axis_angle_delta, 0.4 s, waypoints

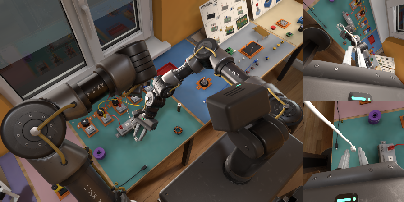R 481 21 108, -11 66 -75, 99 14 -2, 26. L 448 -3 512, 29 -20 -94, 63 -69 34, 13. Base. Camera 32 243 1130, 46 -33 -83, -64 -77 -5

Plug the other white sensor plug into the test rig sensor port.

right position: 0.0 0.2 0.0; rotation: 0.08 -0.57 -0.82 0.2; gripper: 0.0
left position: 0.0 0.0 0.0; gripper: 0.0
base: 0.0 0.0 0.0
